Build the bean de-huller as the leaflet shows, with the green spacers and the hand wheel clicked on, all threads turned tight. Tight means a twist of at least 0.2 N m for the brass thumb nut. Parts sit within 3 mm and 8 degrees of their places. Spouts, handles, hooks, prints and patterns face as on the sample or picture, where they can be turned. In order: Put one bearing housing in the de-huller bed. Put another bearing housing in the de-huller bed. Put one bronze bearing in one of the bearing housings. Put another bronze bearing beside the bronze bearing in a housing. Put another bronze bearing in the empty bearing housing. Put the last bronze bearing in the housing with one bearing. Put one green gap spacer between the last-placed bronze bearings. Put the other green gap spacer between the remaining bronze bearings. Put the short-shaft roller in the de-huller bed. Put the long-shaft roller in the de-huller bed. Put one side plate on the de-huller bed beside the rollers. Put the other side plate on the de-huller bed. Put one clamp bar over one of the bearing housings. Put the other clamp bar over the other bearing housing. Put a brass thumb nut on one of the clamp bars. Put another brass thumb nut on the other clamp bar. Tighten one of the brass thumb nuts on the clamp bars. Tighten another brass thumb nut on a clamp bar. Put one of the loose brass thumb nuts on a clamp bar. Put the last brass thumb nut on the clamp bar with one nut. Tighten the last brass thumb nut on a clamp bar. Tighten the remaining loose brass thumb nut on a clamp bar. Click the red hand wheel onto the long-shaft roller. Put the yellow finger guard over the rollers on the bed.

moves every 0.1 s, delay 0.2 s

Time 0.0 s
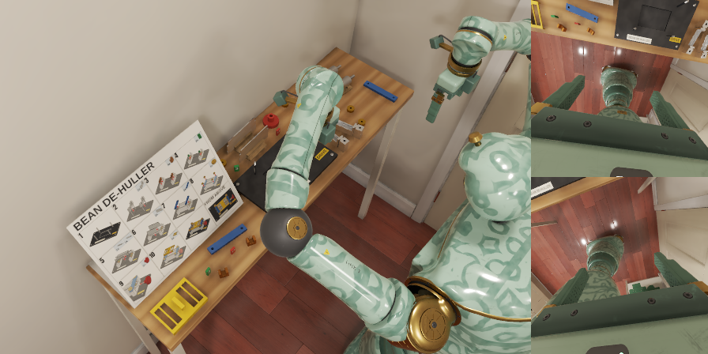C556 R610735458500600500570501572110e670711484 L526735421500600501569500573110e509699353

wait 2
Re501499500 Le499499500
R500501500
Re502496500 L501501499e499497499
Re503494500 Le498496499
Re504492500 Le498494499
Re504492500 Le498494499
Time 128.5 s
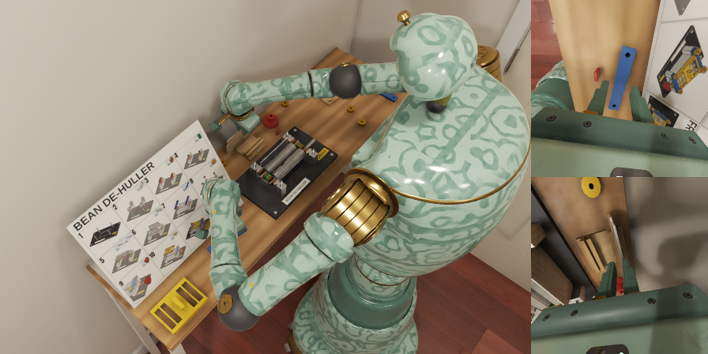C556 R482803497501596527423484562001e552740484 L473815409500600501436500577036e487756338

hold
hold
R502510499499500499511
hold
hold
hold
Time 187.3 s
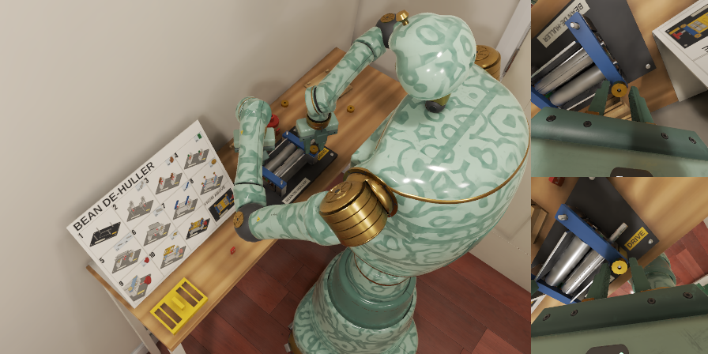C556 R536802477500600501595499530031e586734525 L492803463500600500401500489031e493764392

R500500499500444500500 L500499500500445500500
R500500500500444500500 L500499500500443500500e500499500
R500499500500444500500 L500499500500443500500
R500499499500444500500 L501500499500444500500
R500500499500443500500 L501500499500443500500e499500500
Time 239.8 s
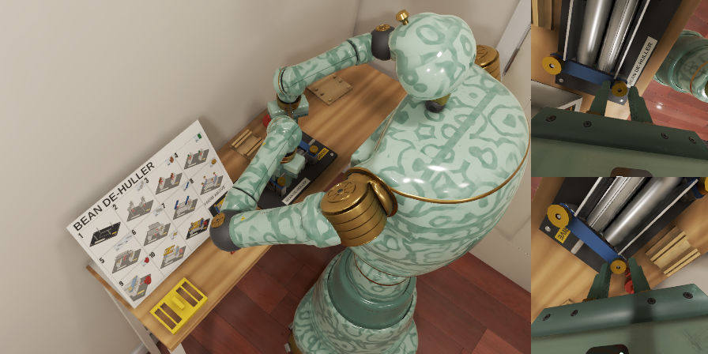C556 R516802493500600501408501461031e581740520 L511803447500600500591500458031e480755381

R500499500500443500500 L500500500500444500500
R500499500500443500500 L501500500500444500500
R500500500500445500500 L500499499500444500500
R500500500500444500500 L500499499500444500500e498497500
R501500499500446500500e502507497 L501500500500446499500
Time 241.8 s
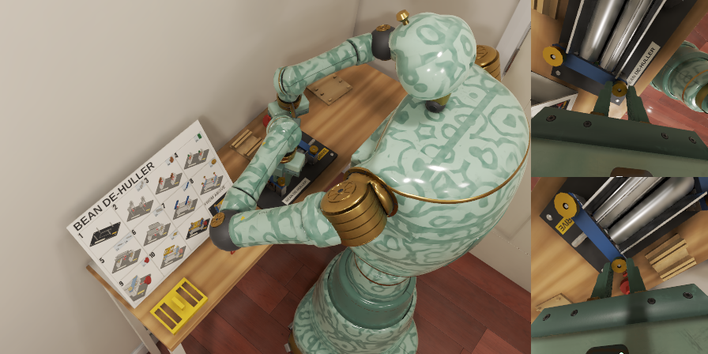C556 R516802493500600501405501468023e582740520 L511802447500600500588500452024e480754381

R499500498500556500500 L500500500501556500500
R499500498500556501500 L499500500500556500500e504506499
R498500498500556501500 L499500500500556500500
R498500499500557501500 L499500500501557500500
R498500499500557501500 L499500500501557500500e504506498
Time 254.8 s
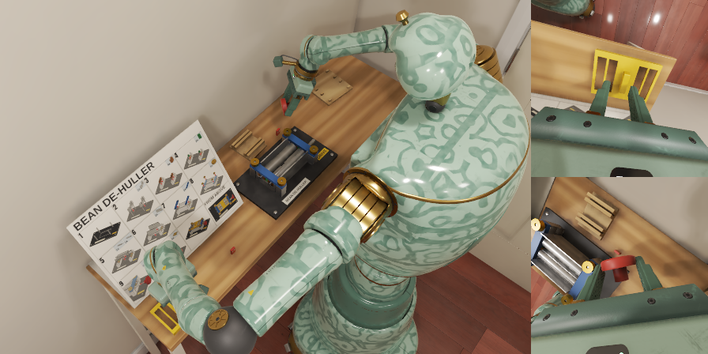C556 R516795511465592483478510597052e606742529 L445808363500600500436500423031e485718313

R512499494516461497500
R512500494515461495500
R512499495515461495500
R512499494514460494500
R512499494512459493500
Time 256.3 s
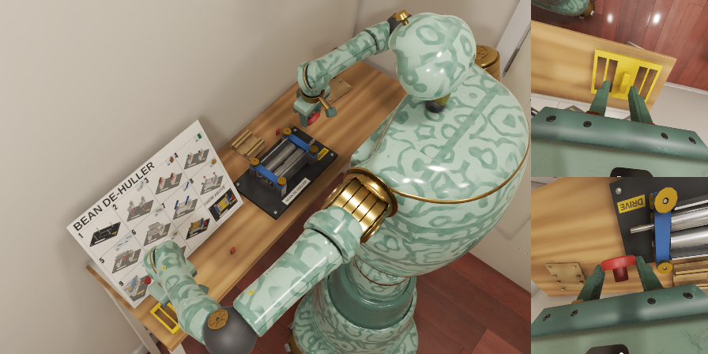C556 R535796501507598518440518422052e592735528 L445808363500600500436500423031e485718313

R510509495500462483500
R509512495499462482500
R508513496498462481500e491513489
R507514497496463480500
R505515497495464480500
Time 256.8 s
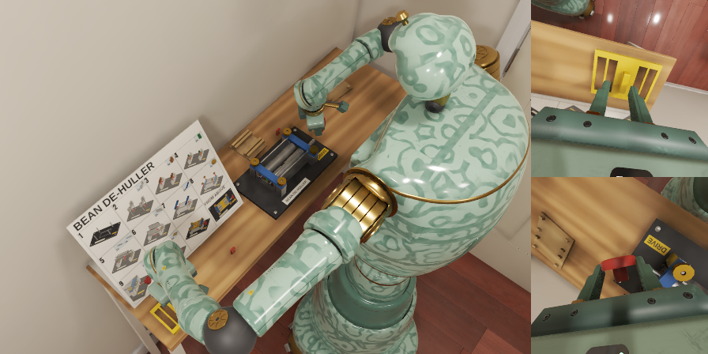C556 R541801499521593529514526405052e586737524 L445808363500600500436500423031e485718313

R503517498496468481500
R502516499496474484500
R501510500497484491500
hold
R500500500500499500500
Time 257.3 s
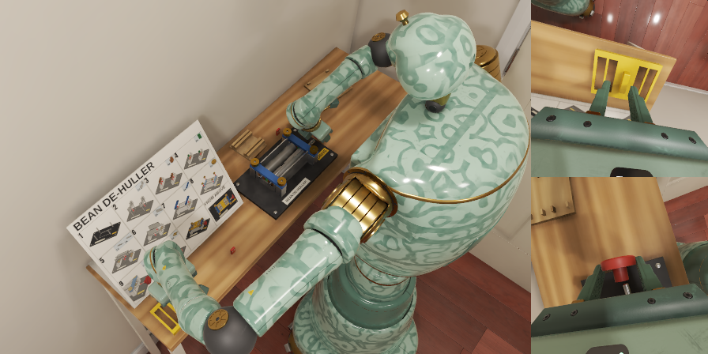C556 R543810498533586538572503431052e581745517 L445809362500600500436500423031e485718313

hold
hold
R499501498
R498502497499500501500
R497502496
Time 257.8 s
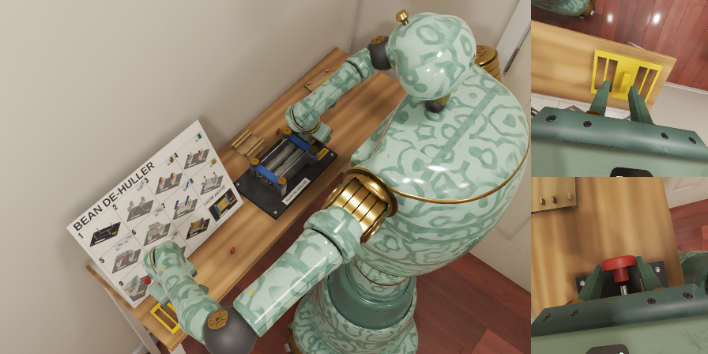C556 R543811498533586539576500435052e581746516 L445808363500600500436500423031e485718313

R498501497
R498500497
R498499497
hold
R499499498
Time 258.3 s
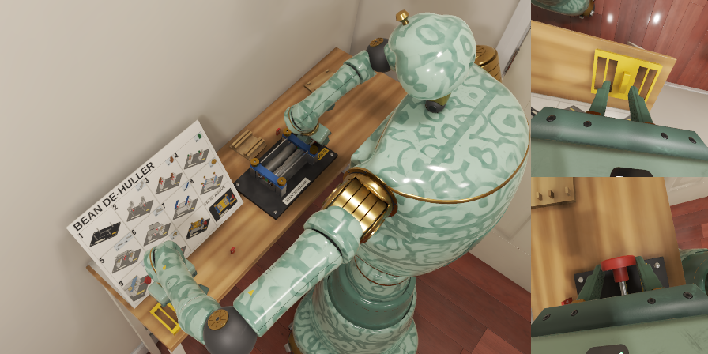C556 R541812496532587538576500435052e580747515 L445809363500600500436500423031e485718313

hold
hold
hold
R498500497
R496500494
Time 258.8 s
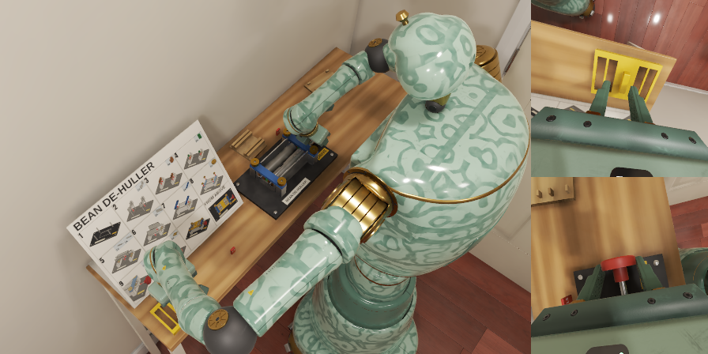C556 R541811495532587538576500435052e579747515 L445809363500600500436500423031e485718313

R495500493
R495499493
R496499494
R496499495499500501500
R495498494
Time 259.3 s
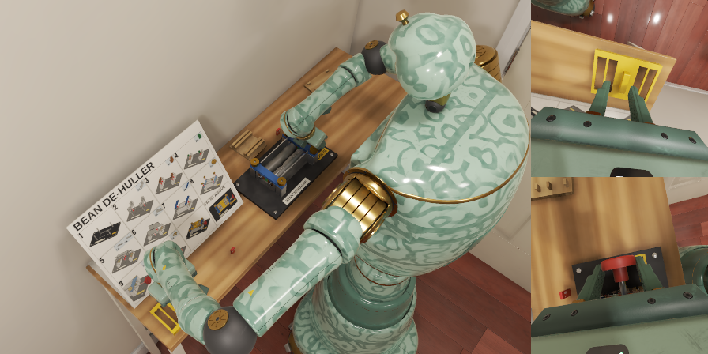C556 R538812492532587538576500435052e577747513 L445809363500600500436500423031e485718313

R494497492498500502500
R493497490
R492496490498500502500
R492496489497499503500
R492496488
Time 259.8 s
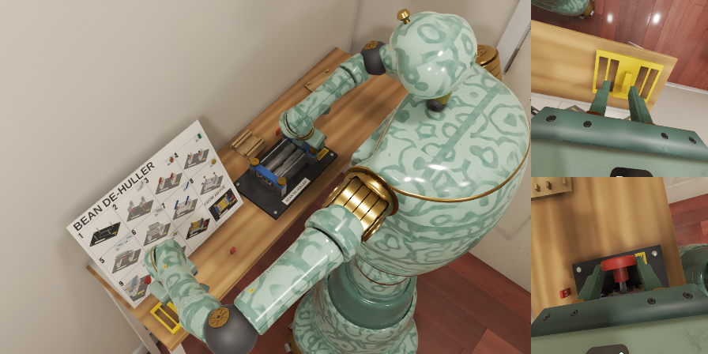C556 R538812492532587538575501434052e576746512 L446808363500600500436500423031e485718313

R492496488
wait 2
R494497491498500501500
R497498494499500501500
R499499497500499500500
R501499499
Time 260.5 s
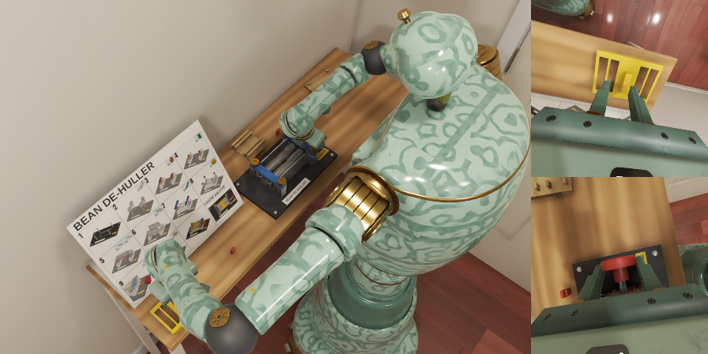C556 R538812492532587538576501435052e576746512 L446808363500600500436500423031e485718313

R502499500
R502500501
R502500501500499500500
hold
hold
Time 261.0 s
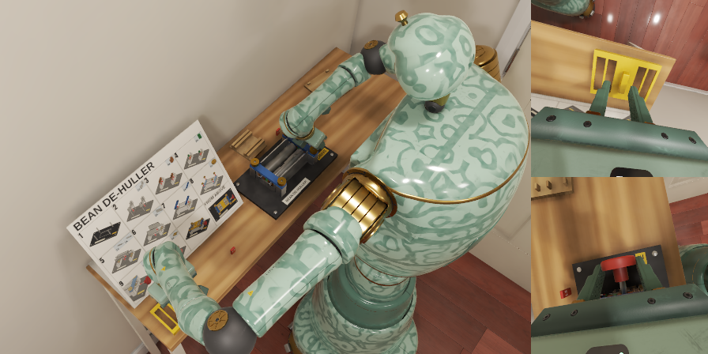C556 R538811492532587538576501435052e576746512 L445809362500600500436500423031e485718313

hold
R502500501500499500516 L498505497
R501498501 L496510494499500500500
R498491497 L498516495
R494483493 L499518498
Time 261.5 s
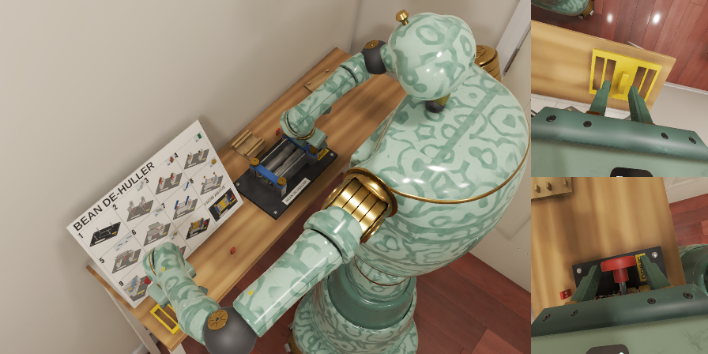C556 R539812493532587538576501435068e577746513 L445810362500600500436500423031e485718313

R492478490500500500500 L500513500
R494476492500503501472e490484502 L500506500500500500477
R502473502499512508500
R511471514499522515500 L501500500
R520477526498530519500
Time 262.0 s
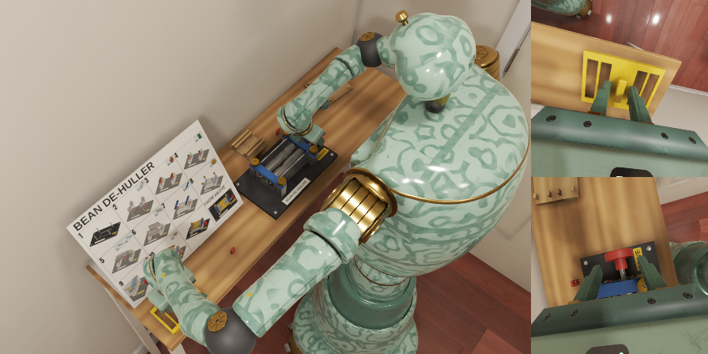C556 R536801489531588537573502432045e572740513 L444817361501600500436500423014e485724315

R526485532496534519500
R529490535495537518500
R528493535494537517500
R529493536493537515500
R530493536492536513500
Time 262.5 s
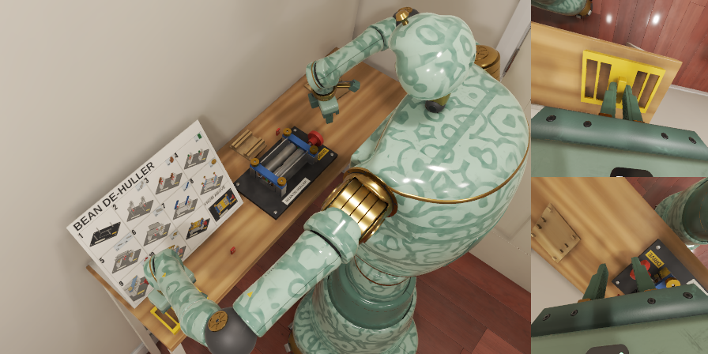C556 R548792503515597518520514403040e596733530 L444817361500600500436500423011e485724315

R526493531492529510500
R520495525494521507500
R511497514497511503500
R504499504499504500500
hold
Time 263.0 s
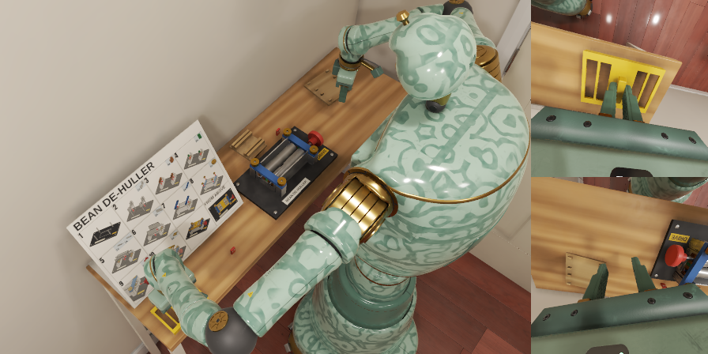C556 R561789519500600501466501406040e629729534 L444816361500600500436500423011e485724315

hold
L501485500
R500499500 L502469502
L505455508
L510449516
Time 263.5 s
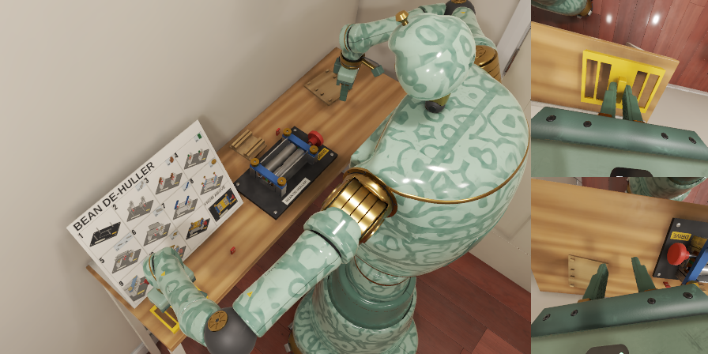C556 R561788519500600500465501406040e631728534 L444812361500600500436500423011e485722314

L517455528
L525468540
L530483549
R500500500 L532494553
L533500554
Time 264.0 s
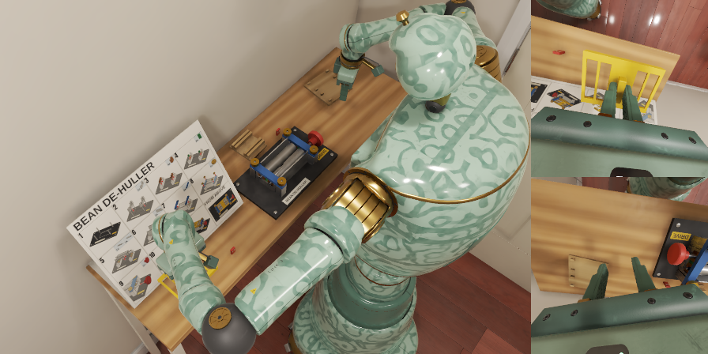C556 R561788519500600501465501406040e631728534 L453791375500600500436500423011e485713313

L533500554
L533500555
L532500553
L533499553
L533499553
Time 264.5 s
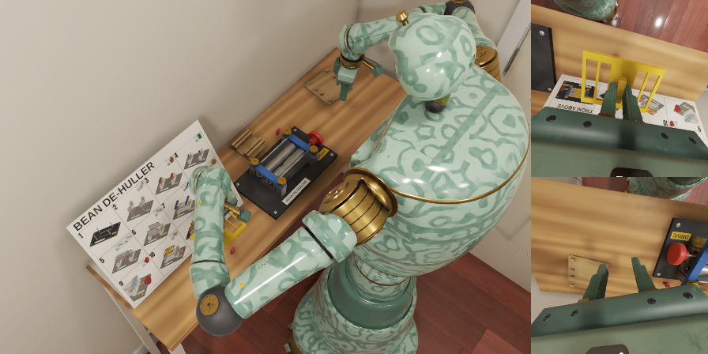C556 R561788519500600501465501406040e631728534 L471791404500600500436500423011e479737329

L534500554
L533500554
L533499553e501512561
L533499552e506510560
L533500553e510506561
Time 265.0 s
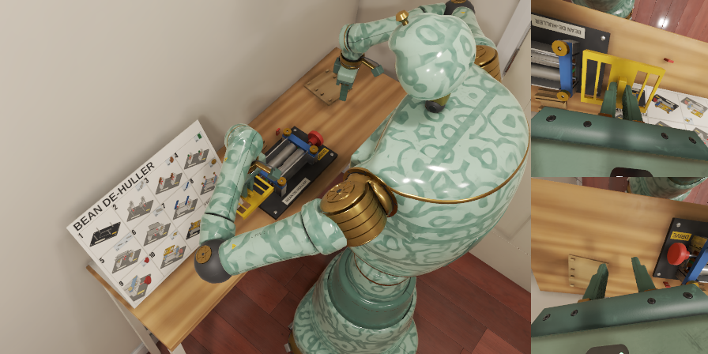C556 R561788519500600501465501406040e631728534 L488791433500600499436499423011e474748360

L532500553e514503559
L533501553e520503557
L531504549e524504551
L523510537e523507535
L514514523e519510519
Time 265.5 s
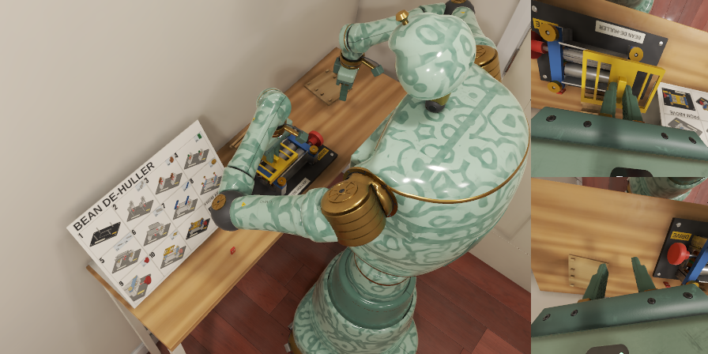C556 R561788519500600501465501406040e631728534 L504791459500600499436499423011e480750392

L506510510e511508507
hold
L499501499
hold
L500500499
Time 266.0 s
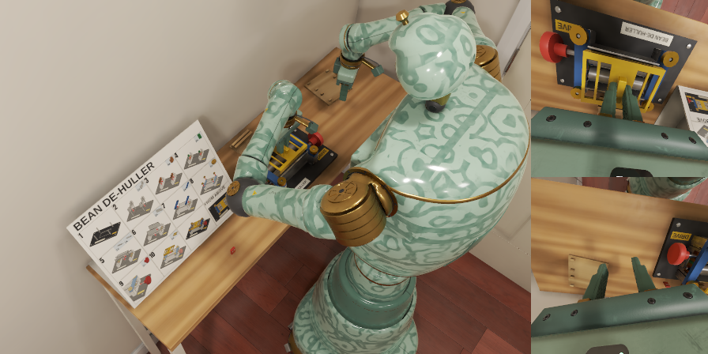C556 R561788519500600501465501406040e631728534 L512796470500600499436500423011e488753403

L503500498500501500500
L506501497
L505502498
L502503499
L500504500
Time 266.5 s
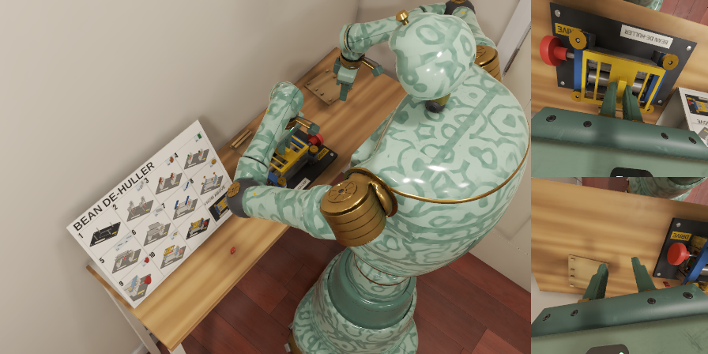C556 R561788519500600501465501406040e631728534 L513796469500600499435500424011e489754402

L500505500
L501507499
L501510499
L500509500
L500505500
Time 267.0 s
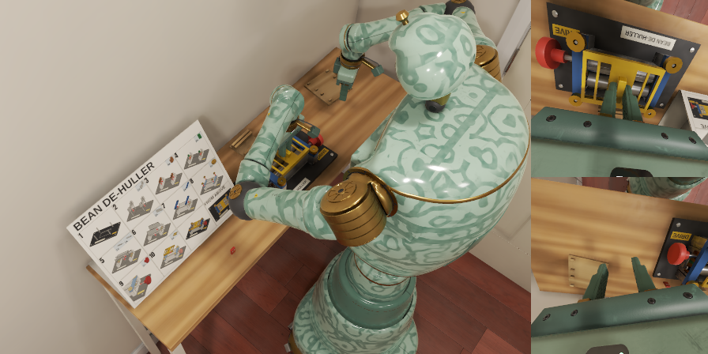C556 R561788519500600501465501406040e631728534 L513800469500600499435500424011e490756402

hold
hold
L500501499500500500511
hold
hold
L500499500
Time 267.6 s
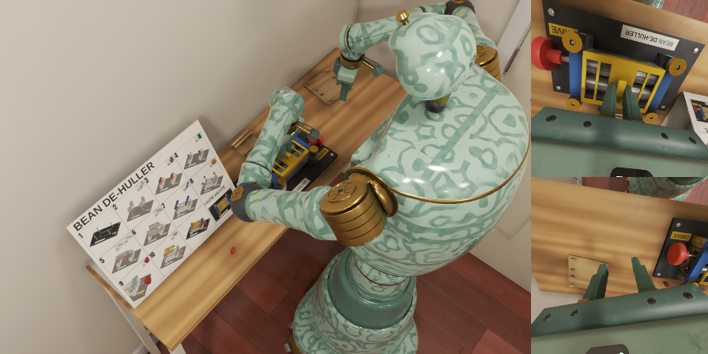C556 R561788519500600501465501406040e631728534 L513802469500600500435500424013e491757401

L500493500
L500483500
L500472494500500501518
L498462485
L498460479e476474493
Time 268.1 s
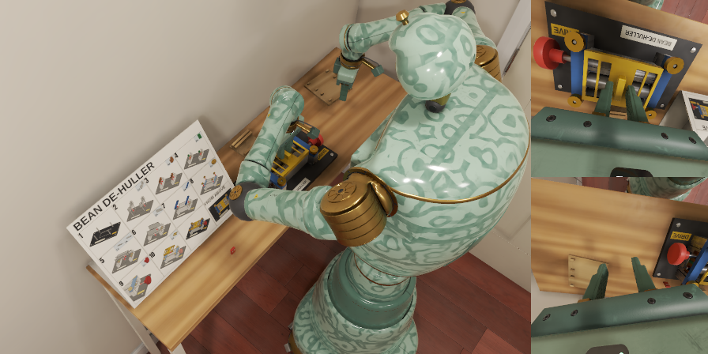C556 R561788519500600501465501406040e631728534 L513799469501600500436500424022e489755402

L498465479e479476492
L499477484e486482494
L499489492
L500497498499500499500
hold
